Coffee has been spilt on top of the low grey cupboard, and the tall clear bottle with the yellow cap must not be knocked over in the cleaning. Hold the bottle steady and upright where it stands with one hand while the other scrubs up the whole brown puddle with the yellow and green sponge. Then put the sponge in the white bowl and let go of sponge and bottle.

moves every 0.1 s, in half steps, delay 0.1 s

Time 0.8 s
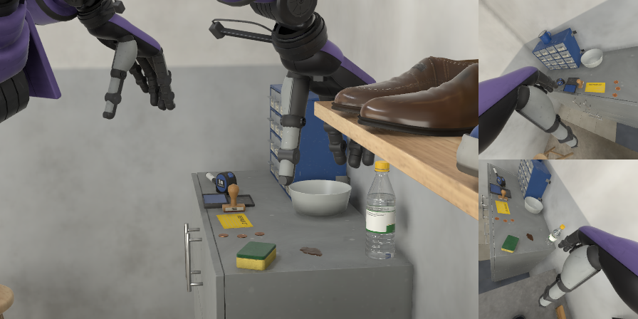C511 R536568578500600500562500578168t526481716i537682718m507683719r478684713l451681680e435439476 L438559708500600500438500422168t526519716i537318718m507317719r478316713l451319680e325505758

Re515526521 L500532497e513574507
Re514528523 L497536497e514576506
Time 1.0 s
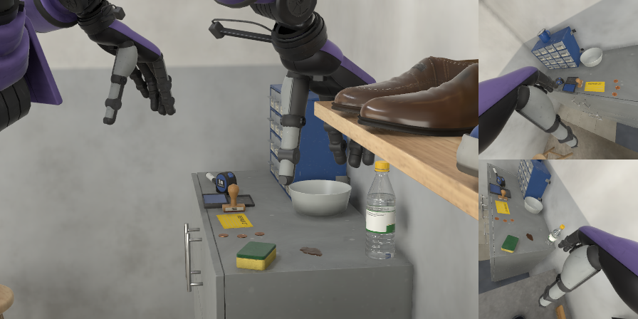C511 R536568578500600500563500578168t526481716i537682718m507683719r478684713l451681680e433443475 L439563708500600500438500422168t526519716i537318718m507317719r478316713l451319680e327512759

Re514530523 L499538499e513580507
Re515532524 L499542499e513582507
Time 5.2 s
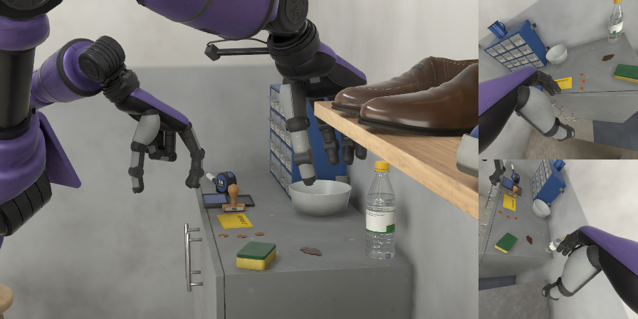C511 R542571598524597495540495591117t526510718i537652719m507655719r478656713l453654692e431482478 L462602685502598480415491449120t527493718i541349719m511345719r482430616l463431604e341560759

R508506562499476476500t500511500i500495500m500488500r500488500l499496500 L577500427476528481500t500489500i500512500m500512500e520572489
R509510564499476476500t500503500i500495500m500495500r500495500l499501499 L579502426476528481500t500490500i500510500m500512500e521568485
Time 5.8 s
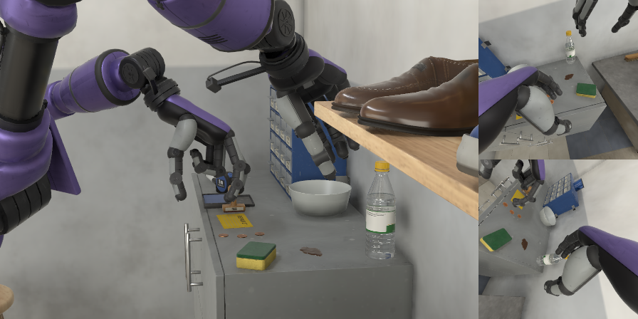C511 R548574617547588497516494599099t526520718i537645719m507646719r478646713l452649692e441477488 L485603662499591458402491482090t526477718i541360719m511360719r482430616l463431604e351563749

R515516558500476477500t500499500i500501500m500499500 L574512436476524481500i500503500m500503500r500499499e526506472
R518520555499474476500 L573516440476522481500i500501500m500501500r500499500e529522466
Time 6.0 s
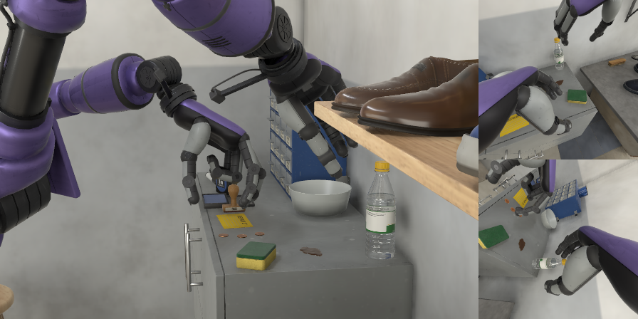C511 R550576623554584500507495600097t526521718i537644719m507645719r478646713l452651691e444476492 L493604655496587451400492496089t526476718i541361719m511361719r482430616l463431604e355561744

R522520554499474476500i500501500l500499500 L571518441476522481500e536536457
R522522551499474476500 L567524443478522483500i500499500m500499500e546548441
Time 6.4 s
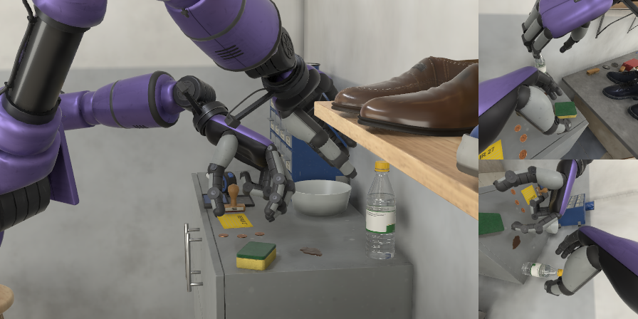C511 R556580635567574507490500599100t526519718i537645719m507645719r478646713l452650691e450474502 L507609642490579439402501518088t526475718i541361719m511361719r483429616l463431604e366567729

R511510520502488490500 L527514476490504490500e517532466
hold
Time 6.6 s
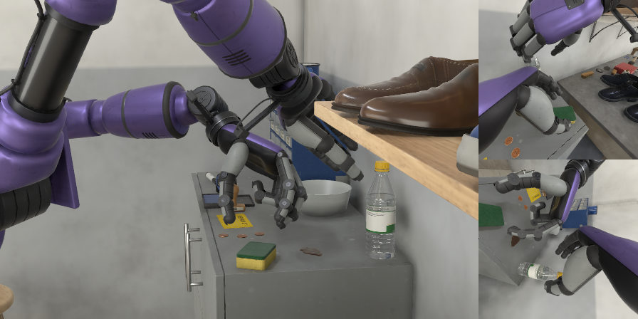C511 R558582638570571510485501599100t526519718i537645719m507645719r478646713l452650691e453474504 L511611640489576436403504522088t526475718i541361719m511361719r483429616l463431604e369570724

R499496499501496499500 L500498494
L497498500
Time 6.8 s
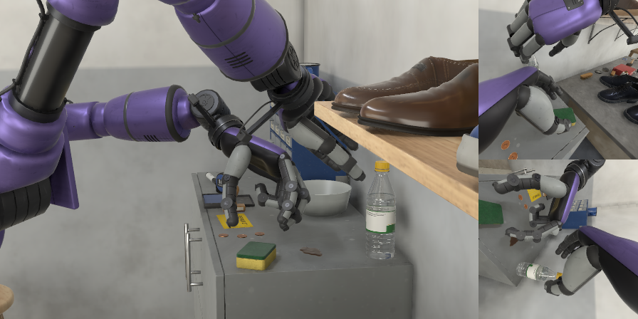C511 R558582638570571511484500599100t526519718i537645719m507645719r478646713l452650691e454475503 L511610639491576436402506521088t526475718i541361719m511361719r483429616l463431604e369569725

R500498497
hold
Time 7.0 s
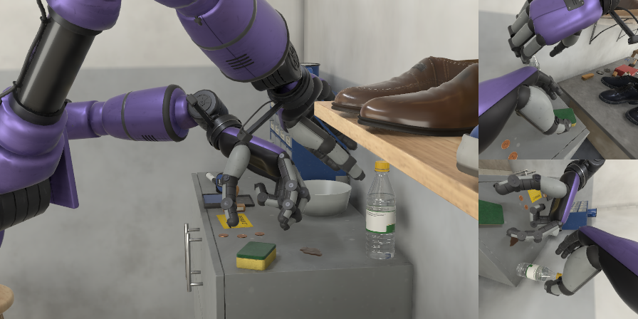C511 R558582638570571512483500599100t526519718i537645719m507645719r478646713l452650691e455476502 L511611639492577436402506520088t526475718i541361719m511361719r483429616l463431604e368569726

hold
hold
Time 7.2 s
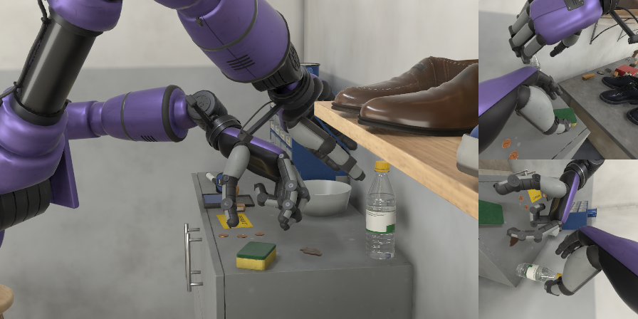C511 R558582638570571512483500599100t526519718i537645719m507645719r478646713l452650691e455476502 L511611639492577436402506520088t526475718i541361719m511361719r483429616l463431604e368569727

R497494494 L494496494
hold
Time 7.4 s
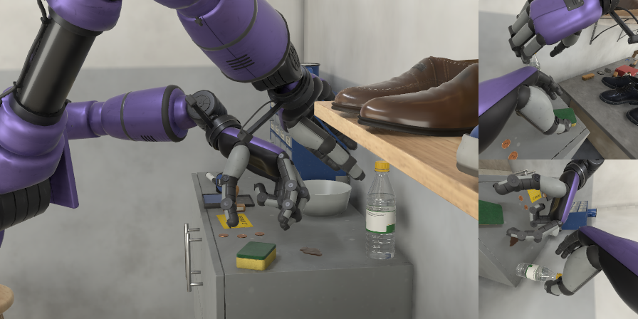C511 R558582638570571512483500599100t526519718i537645719m507645719r478646713l452650691e455476502 L511611639492577436402506520088t526475718i541361719m511361719r483429616l463431604e368569727

R497494497
L497496497
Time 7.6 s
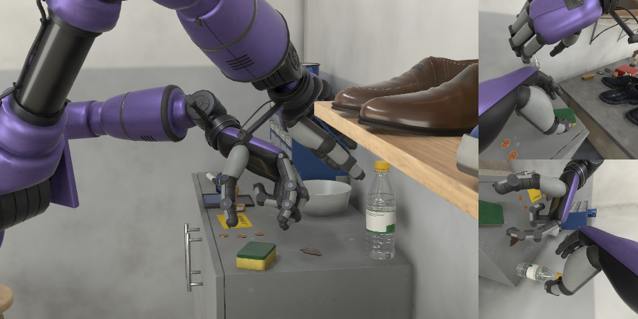C511 R558581638570571512483500599100t526519718i537645719m507645719r478646713l452650691e455477501 L511610639492577436402506519088t526475718i541361719m511361719r483429616l463431604e368569727

hold
Rt500501500i500499500m500499500r500499500 Lt500499500i500501500m500501500
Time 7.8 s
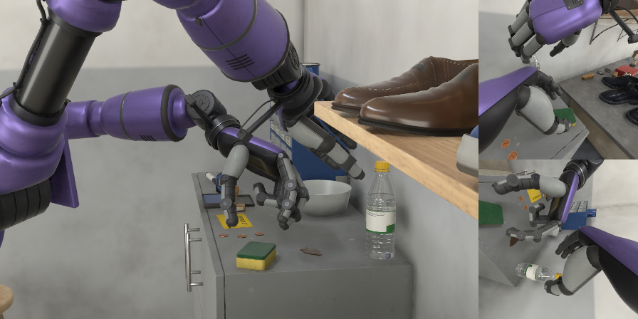C511 R558581638570571511483500599100t526519718i537645719m507645719r478646713l452650691e455476501 L511610639492577436402506520088t526475718i541361719m511361719r483429616l463431604e368569727

R513514499t500505500i500495500m500495500r500495500l500492500 L497510497t500495500i500505500m500505500
R534540503l500491500 L496530499
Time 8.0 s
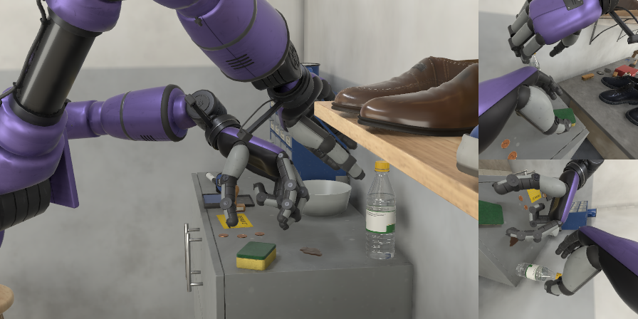C511 R558582638570571512483500599097t526520718i537643719m507644719r478645713l452648691e455476502 L510611639492577436402506520085t526474718i541363719m511362719r483429616l463431604e368569727

R554564506t500505500i500495500m500495500r500495500l500496500 L497548500t500497500i500501500m500501500
R559568506t500504500i500495500m500495500r500495500l500498500 L499552501t500490499i500504500m500504499r500500496l501500497
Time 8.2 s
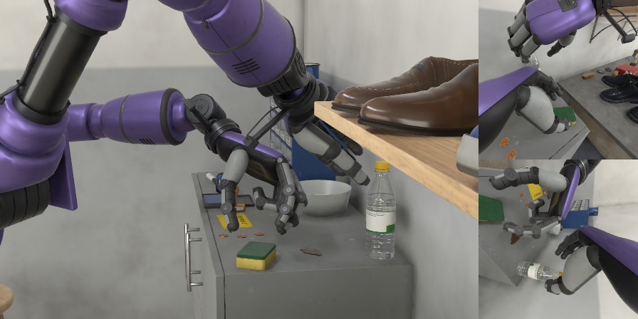C511 R564589639569571511484501599090t526524718i537640719m507640719r478642713l452642691e460477507 L510616639492577436402506519079t527471718i541366719m511365719r483429616l463431604e367572728

R552556505t500504500 L496544499t500497500i500502500m500502500r500500499l501500500e506542489
R542542503503500497500t500502500i500498500m500499500r500497500 L496532496t500492499i500506499m500506499r500500496l501500497e504534487
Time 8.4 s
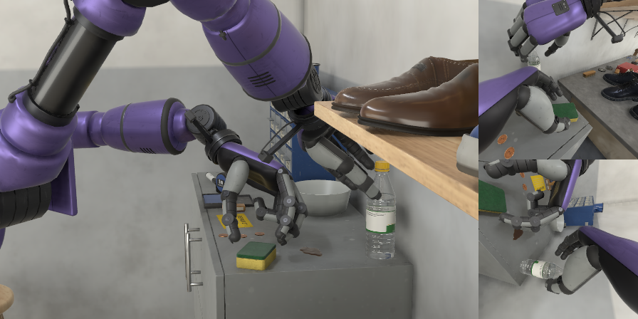C511 R570596640569572511484501599085t527526718i536637719m507637719r478638713l452641691e466479511 L510622639492576436402506519072t527465717i541368719m511367719r483430613l463431602e367576728

R533532502t500510499i500495499m500497499 L497526497t500504500i500499500m500499500r500500502l500500502e506530486
R524526502t500502500i500498500m500499500 L499522501e507526485
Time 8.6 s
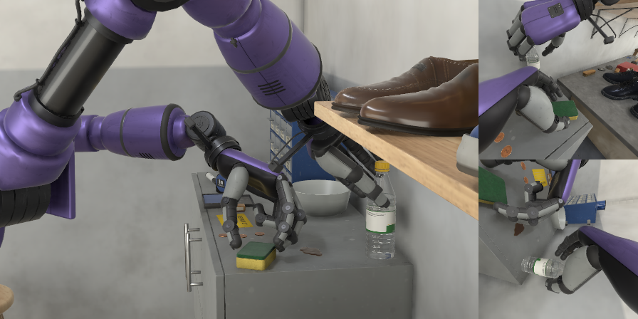C511 R574600641569571511484500599082t527528717i536636719m507637719r478637713l452641691e470481514 L510625638492576436402507519069t527464717i541370719m511369718r483430613l463431602e367578728

R517514497t500506500i500496500m500497500 L499512501m500497501e506522486
Rt500496501i500503501m500501501 Le507516485
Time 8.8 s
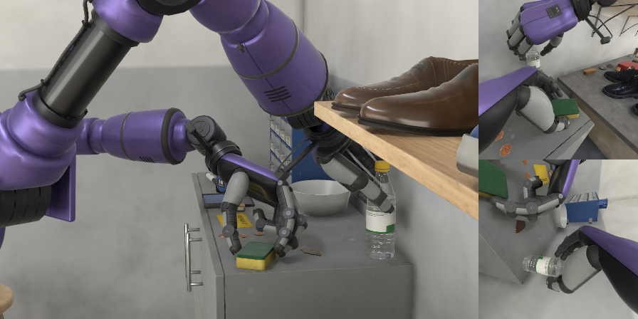C511 R576602641569571511484500599077t527531717i536634719m507635719r478637713l452641691e472482516 L510627639492576436402506520076t526469717i541367719m511367719r483430615l462431604e367579728

R497496497m500501500
Ri500503500 L497496497
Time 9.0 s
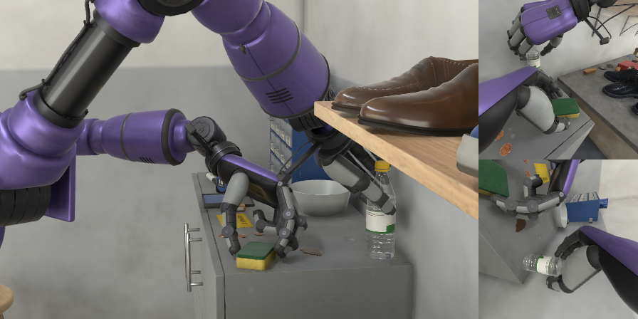C511 R576602641570571512484500599080t526530718i536635720m507635720r478637713l452641691e471481516 L510626639492576436402506520076t526469717i541367719m511366719r483430615l462431604e367579728

Rt500498500
hold
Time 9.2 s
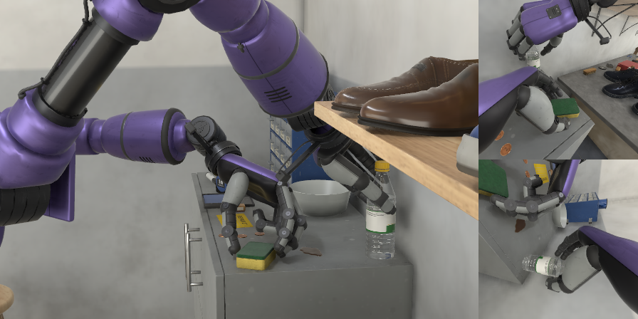C511 R576602641570571512484500599081t526528718i536636720m507636719r478637713l452641691e471480517 L510626639492576436402506520076t526469717i541367719m511366719r483430615l462431604e367578728

hold
R499498499
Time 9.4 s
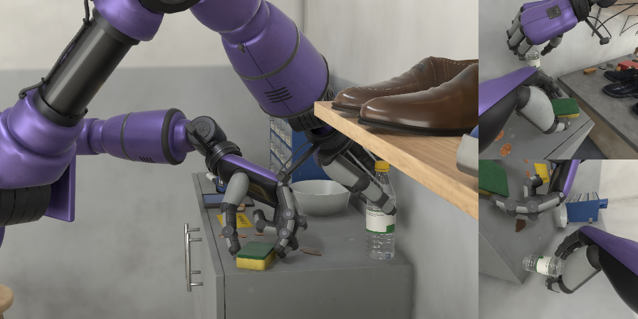C511 R576602641570571512484500599082t526528718i537636719m507636719r478637713l452641691e471480517 L510626639492576436402506520076t526469717i541367719m511366719r483430615l462431604e367578728

R499500499
hold
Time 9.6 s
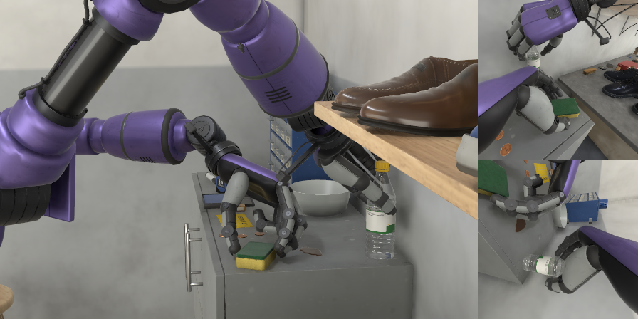C511 R576602641570571512484500599082t526528718i536636719m507636719r478637713l452641691e471480517 L510626639492577436402506520076t526469717i541367719m511366719r483430615l462431604e367578728

hold
hold
